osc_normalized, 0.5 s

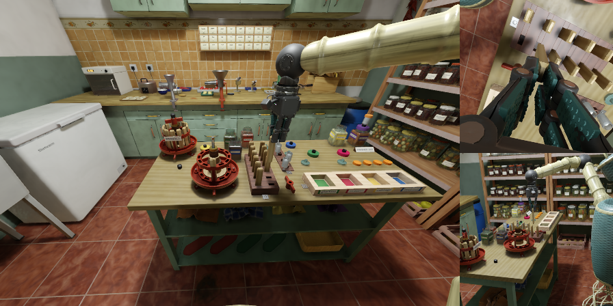R 601 -262 237, 1 0 -100, 100 1 1, 9. Base. Head -9 33. Camera 138 -15 488, 83 -13 -54, -16 -99 0

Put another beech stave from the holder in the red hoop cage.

[0.050, 0.681, 0.153, -0.001, 0.003, 0.360, 1.00, 0.000, 0.000, 0.000, 0.000, 0.000]
